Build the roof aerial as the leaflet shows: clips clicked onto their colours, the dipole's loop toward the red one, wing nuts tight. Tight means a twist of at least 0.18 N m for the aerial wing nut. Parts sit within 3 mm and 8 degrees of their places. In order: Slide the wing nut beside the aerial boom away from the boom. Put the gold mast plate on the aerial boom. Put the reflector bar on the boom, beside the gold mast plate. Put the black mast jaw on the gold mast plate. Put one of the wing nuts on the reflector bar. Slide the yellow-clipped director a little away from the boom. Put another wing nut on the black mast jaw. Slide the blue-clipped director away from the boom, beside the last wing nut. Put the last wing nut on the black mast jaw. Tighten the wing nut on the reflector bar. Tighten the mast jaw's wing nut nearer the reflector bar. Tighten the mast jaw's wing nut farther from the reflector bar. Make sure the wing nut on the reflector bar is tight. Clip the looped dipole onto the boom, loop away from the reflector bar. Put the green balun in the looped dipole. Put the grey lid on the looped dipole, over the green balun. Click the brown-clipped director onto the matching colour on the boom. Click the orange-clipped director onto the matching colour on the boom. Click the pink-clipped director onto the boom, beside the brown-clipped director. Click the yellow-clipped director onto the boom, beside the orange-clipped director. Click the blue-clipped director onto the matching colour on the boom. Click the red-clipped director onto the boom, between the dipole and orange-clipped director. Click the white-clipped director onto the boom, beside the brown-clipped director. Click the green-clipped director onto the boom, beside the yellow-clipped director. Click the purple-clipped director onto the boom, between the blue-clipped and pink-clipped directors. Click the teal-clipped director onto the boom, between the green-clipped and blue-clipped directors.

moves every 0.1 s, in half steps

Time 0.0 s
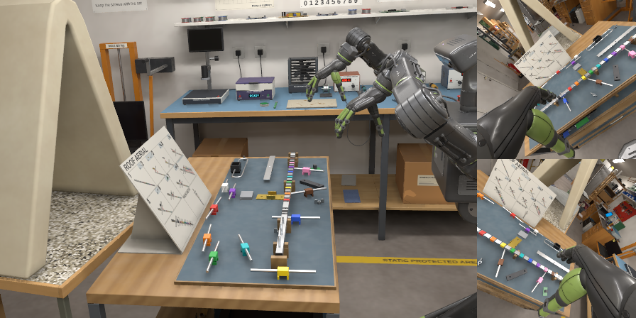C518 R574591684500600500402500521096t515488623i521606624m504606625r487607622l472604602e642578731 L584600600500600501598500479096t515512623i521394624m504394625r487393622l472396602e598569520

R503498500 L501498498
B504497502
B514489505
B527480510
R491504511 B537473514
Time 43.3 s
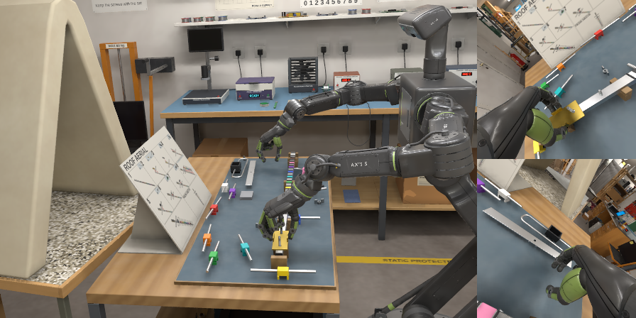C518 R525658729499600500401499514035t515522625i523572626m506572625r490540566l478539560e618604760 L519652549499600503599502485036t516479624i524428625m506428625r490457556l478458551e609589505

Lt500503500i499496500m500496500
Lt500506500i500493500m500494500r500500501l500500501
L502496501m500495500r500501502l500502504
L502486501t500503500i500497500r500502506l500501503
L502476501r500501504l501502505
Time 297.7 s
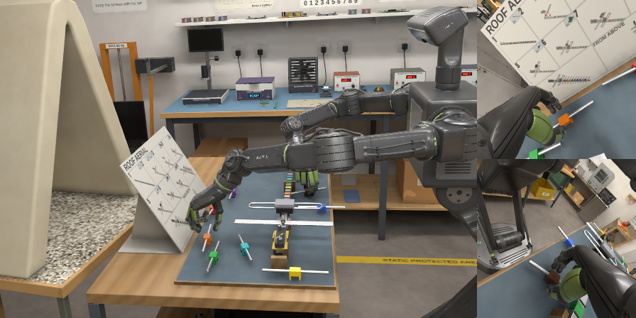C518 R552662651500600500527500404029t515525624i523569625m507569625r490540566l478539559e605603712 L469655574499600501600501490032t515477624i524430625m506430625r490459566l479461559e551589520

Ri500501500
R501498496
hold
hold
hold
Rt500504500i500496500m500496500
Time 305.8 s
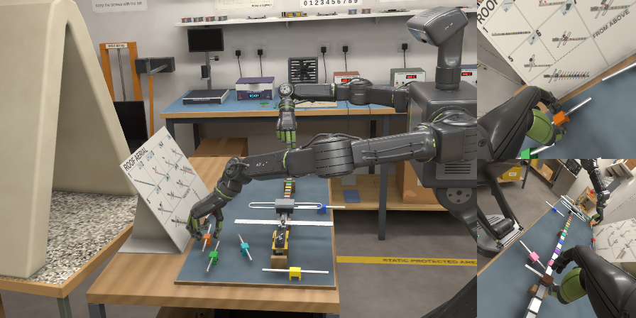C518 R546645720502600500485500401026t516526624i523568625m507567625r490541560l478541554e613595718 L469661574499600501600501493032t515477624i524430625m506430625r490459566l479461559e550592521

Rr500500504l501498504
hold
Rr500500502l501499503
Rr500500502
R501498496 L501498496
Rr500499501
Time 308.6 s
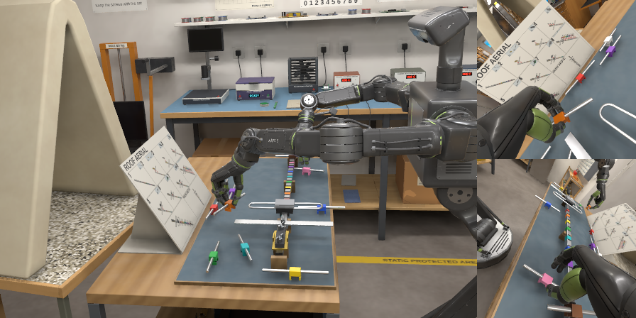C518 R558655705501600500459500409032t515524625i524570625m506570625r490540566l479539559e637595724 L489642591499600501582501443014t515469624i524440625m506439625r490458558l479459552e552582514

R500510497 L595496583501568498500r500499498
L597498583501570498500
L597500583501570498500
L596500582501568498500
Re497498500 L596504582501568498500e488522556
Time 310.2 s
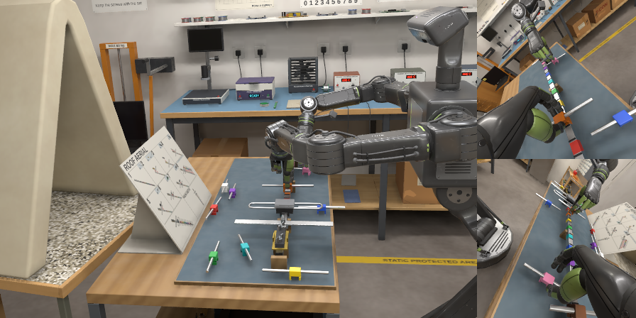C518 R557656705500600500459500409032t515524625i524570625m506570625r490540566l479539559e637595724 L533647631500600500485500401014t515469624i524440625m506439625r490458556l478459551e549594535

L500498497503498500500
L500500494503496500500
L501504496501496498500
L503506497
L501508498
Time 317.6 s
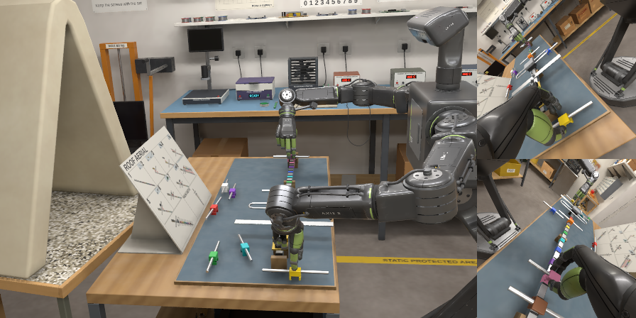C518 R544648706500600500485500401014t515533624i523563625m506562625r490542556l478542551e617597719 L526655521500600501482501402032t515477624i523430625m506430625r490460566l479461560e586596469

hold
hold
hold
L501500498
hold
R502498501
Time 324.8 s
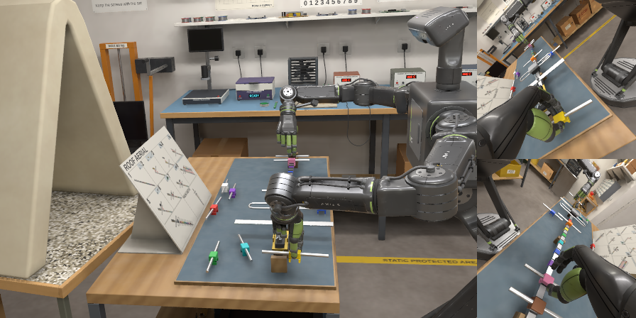C518 R544645707498600500486499401028t515525625i523568625m506568625r490540566l478539559e618596720 L526647522500600500483500402014t515468624i525439625m506438625r491460558l479460553e587595469

L502436501r499499498l500499498
L501454498
L501474498
Lt504476491r500498499l500499499
hold
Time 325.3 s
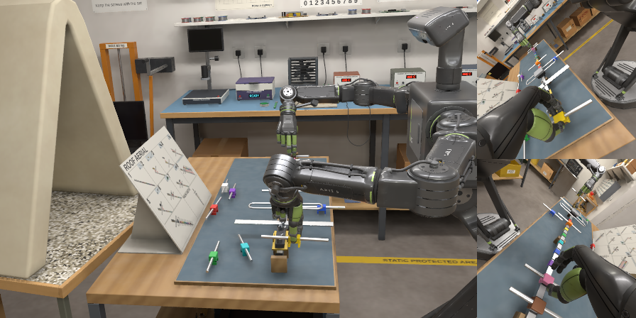C518 R544645707498600500486499401028t515525625i523568625m506568625r490540566l478539559e618596720 L526639522500600501482501402014t515468624i525439625m506438625r490458556l478459551e587593469

L503498500
hold
B500497500
B500487500
B500474500
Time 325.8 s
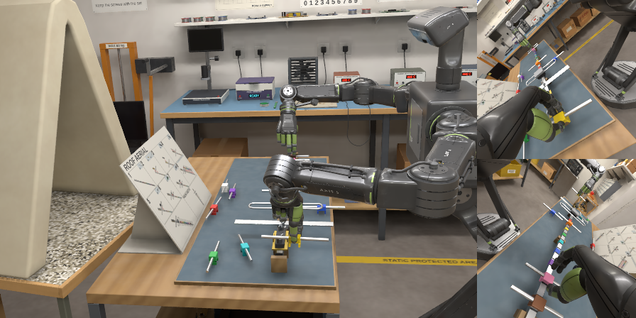C518 R544645708499600500486500401028t515525625i523568625m506568625r490540566l478539559e618596722 L526639523500600501482501402014t515468624i525439625m506438625r490458556l478458551e587593471

B500462500
B500452500
B500446500
B500446500
B500449500
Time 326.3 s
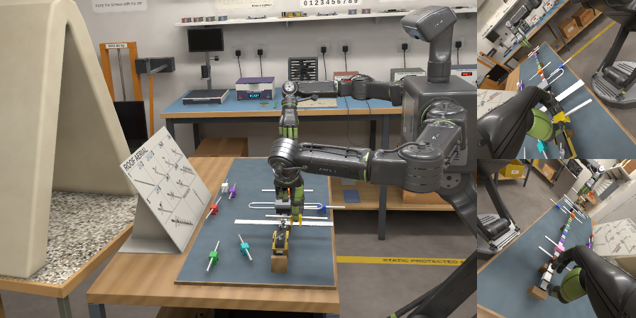C518 R549646738498600499486499401028t515525625i523568625m506568625r490540566l478539559e622596747 L530638553500600500482500402014t515468624i525439625m506438625r490458556l478458551e591593496

B500455500
B500464500
B500476500
B500489500
hold
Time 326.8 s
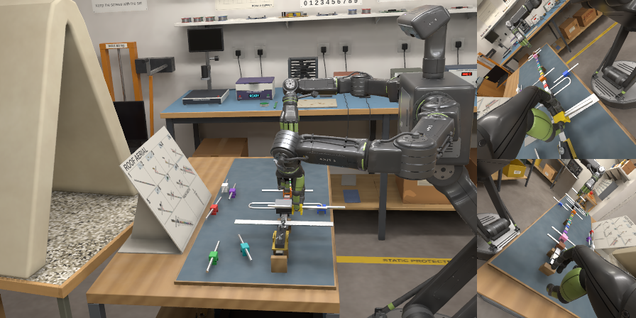C518 R551646752498600499486499401028t515525625i523568625m506568625r490540566l478539559e625596764 L533638567500600500482500402014t515468624i525439625m506438625r490458556l478458551e593593513

hold
hold
hold
hold
hold
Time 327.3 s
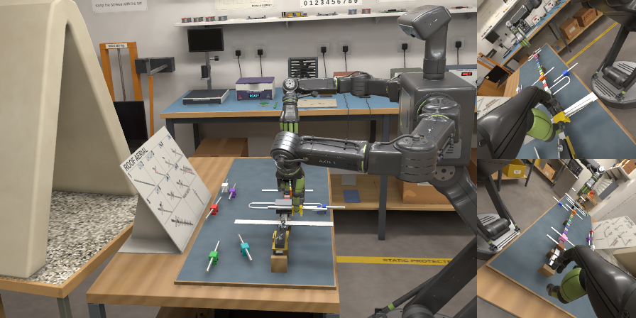C518 R551645751498600499486499401028t515525625i523568625m506568625r490540566l478539559e624596763 L532638566500600500482500402014t515468624i525439625m506438625r490458556l478458551e593593513

hold
hold
R491498486500504500500t500498500i500502500m500502500 L502494513
R477500472500512500500 L502488531
R459502453500524500500 L502488561
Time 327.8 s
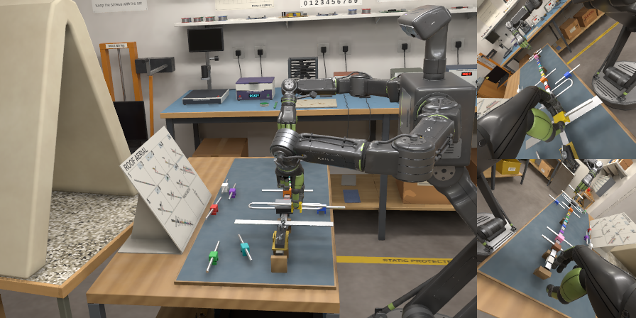C518 R547645746499600500479499402032t514523625i523570625m506570625r490540566l478539559e623597763 L532637570500600500483500402014t515468624i525439625m506438625r490458556l478458551e592593514

R444504437500536500500 L504492586
R431504421500544500500 L504494607500498500500
R424504414502550501500 L505496619e449496540
R420504409502554501500e456496480 L505496624502498501500
R420502409500554500500e449490474 L505496622
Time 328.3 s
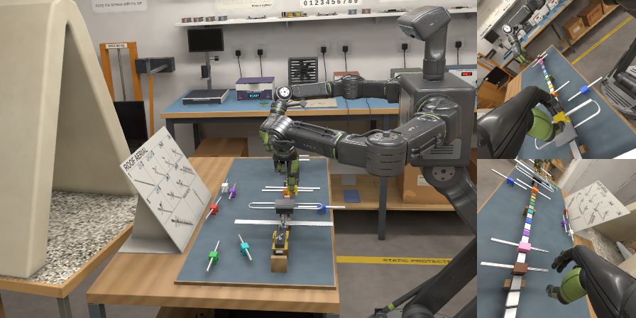C518 R527647724500600500439500421032t514523625i523570625m506570625r490540566l478539559e615598759 L533636601500600500484500401014t515468624i525439625m506438625r490458556l478458551e580593523

R419500407500552503500e440488466 L505498622502498501500
R419504407500552503500 L505502622
R420504409502554501500 L505508622
R420504409502554501500 L505514619502498501500
R418502409500554503500 L505526603
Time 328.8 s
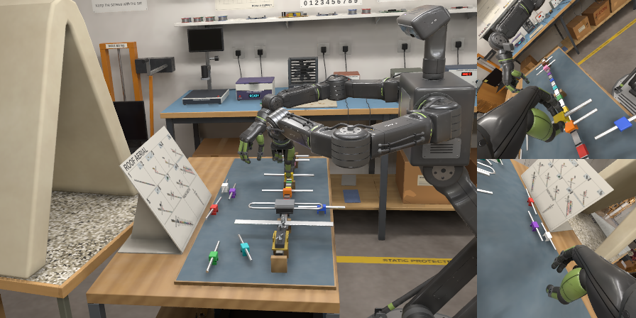C518 R505649700500600500409500459032t514523625i523570625m506570625r490540566l478539559e596595746 L534639635500600500485500401014t515468624i525439625m506438625r490458556l478458551e565593543

R418504409500554503500 L505536579
R419506407502554501500 L503538542t504476491i497515495
R420508409502552501500e427496372 L502534510
R428510418502546501500 L501518496
R440514432502538501500 L503504497
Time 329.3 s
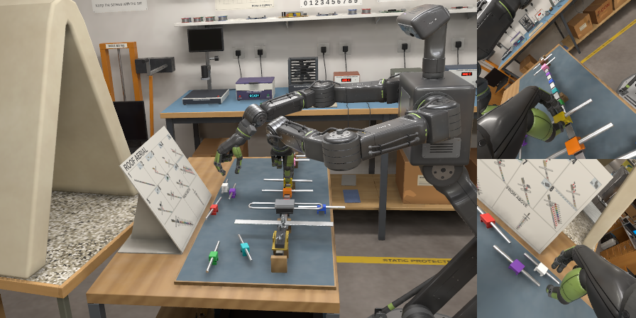C518 R483652676500600499400500503032t514523625i523570625m506570625r490540566l478539559e577594716 L534647642500600501485501401014t515468624i524439626m506438625r490458556l478458551e561597551

R465522458502526501500
R485522484502514501500
R497514500
hold
hold
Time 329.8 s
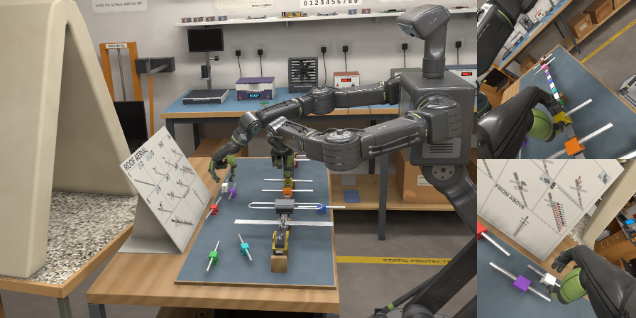C518 R480656672500600500401500512032t514523625i523570625m506570625r490540566l478539559e573597702 L534647643500600501485501401014t515468624i524439626m506438625r490458556l478458551e561598551

hold
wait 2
R506498502
R507498504
hold
hold
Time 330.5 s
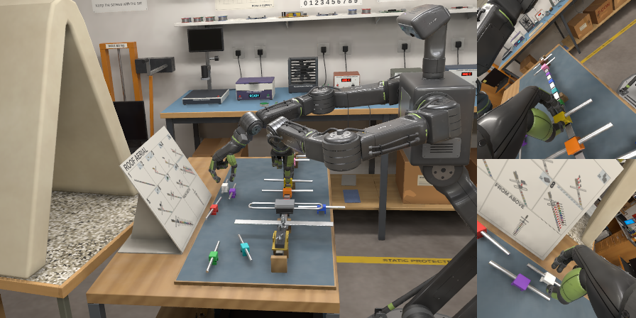C518 R480656672500600500401500512032t514523625i523570625m506570625r490540566l478539559e574597703 L534647643500600501485501401014t515468624i524439626m506438625r490458556l478458551e562598551

hold
L503498500500496500500
L502498501500492497500
L500500503500492497500
L503504503
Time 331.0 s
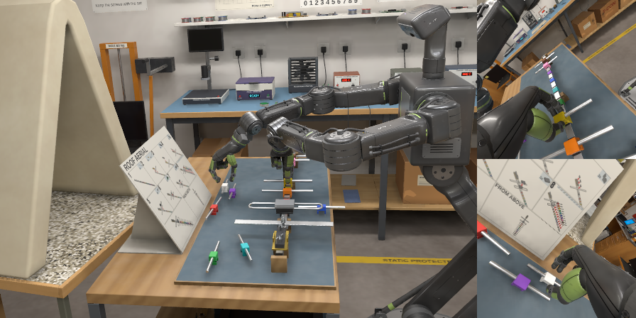C518 R480656672500600500401500512032t514523625i523570625m506570625r490540566l478539559e574597703 L534647643501600501489501401014t515468624i524439626m506438625r490458556l478458551e562598551

L504508501500498500500
L503508500
L502508501
L502508501
L504508501
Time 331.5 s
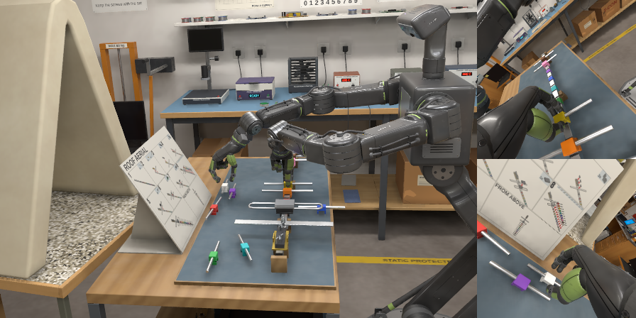C518 R480656672500600500401500512032t514523625i523570625m506570625r490540566l478539559e574597703 L534650643501600501490501400014t515468624i524439626m506438625r490458556l478458551e562599551

L504508501
L503510500
L503510500e499500502
L503514500
L503518500
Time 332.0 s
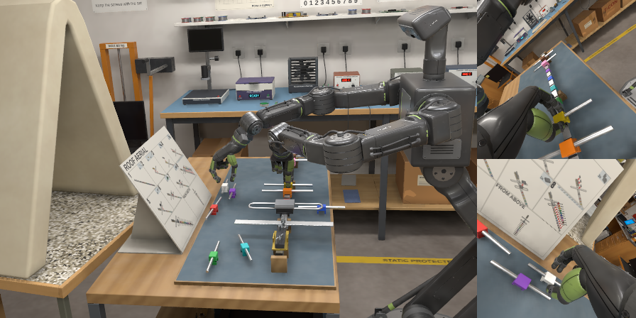C518 R480656672500600500401500512032t514523625i523570625m506570625r490540566l478539559e574598703 L534652643501600502490502400014t515468624i524439626m506439624r490458556l478458551e562599551

R500496503 L503520500
L501524498
L501528498t503475491i497513496
L503498500
hold
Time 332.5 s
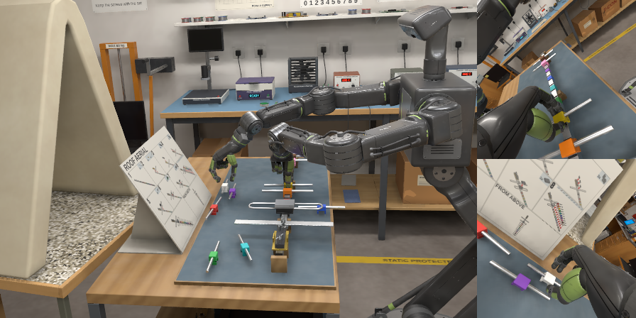C518 R480656672500600500401500512032t514523625i523570625m506570625r490540566l478539559e574598702 L534652643501600501490501400014t515468624i524439626m506439624r490458556l478458551e562599551

hold
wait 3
L503498500
L503496500
hold
hold
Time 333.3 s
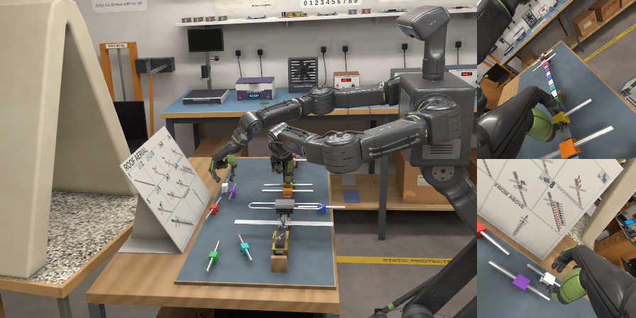C518 R480656672500600500401500512032t514523625i523570625m506570625r490540566l478539559e574598703 L534652643502600501490501400014t515469624i524440626m506439624r490458556l478458551e562599551

hold
hold
L503496500
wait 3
R507488514 L503494500t501487496i499507498m500506498
R509476529 Lt500501500i500501500m500501500
R510460552 Lt500502500i500498500m500498500
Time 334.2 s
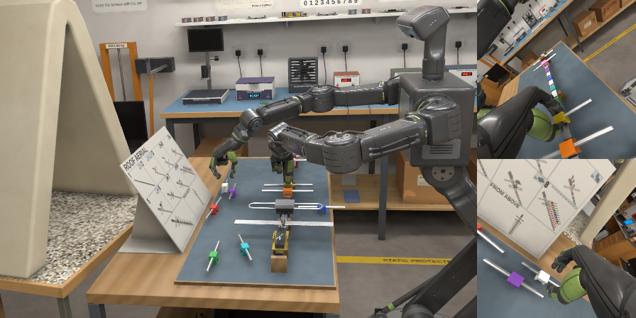C518 R481653677500600500401500512032t514523625i523570625m506570625r490540566l478539559e574596706 L534652643502600501490501400017t515470625i524438626m506438625r490458556l478458551e562599551

R513450567 L503492500t500504500i500496500m500496500
R515446574 L503480500t500506500i500491499m500493500r500501502l500501501
R513448570 L505468497t500504500i500493499m500494500r500503503l501503503
R509460553 L521460479500502500500i500496499m500498500r500502506l501502505
R508476534 L540458455i500501500l500501503
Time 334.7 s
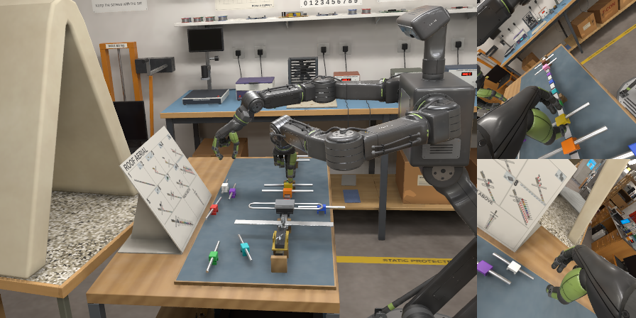C518 R483641693500600500401500512032t514523625i523570625m506570625r490540566l478539559e579591720 L536646641501600501490501401029t515475624i524430625m506431625r490460559l479461554e563597548

R505486512 L557468433500502500500i500501500r500500503l500500502
L570484418499504502500i500501500r500500502l500500502e549490418
L575506412499504502500r500500502e560496414
L570522418500504500500r500500502e563504422
L553544440r500500502l500500502e550514446
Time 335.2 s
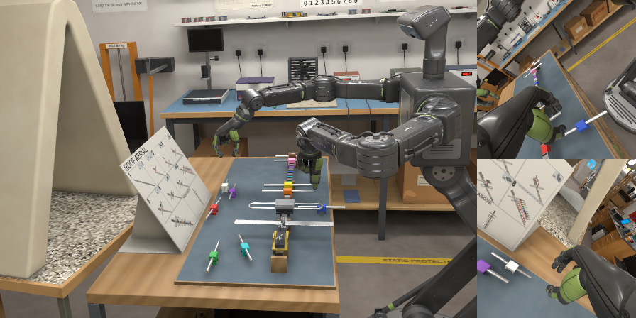C518 R483640695500600500401500512032t514523625i523570625m506570625r490540566l478539559e579590721 L553644620499600501487501401028t515475624i524432625m506432625r490460564l478461557e577595527

L532558464498504499500r500500502
R503498503 L516552485
L505536497l501500501
L502516501
hold
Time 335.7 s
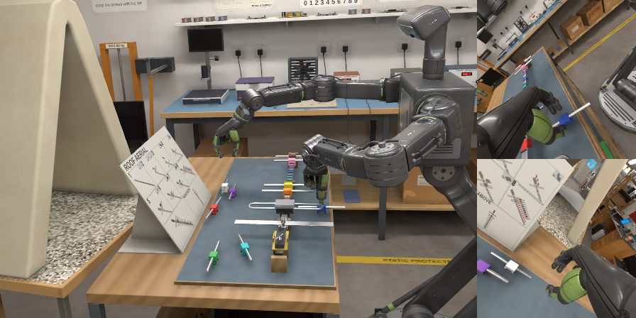C518 R483640695500600500401500512032t514523625i523570625m506570625r490540566l478539559e579590722 L557655615500600500485500401028t515475624i524432625m506432625r490460566l479461559e581599523

hold
hold
L503510503t500502500i500498500m500498500
L503522503
L503526503502502501500
L503522503
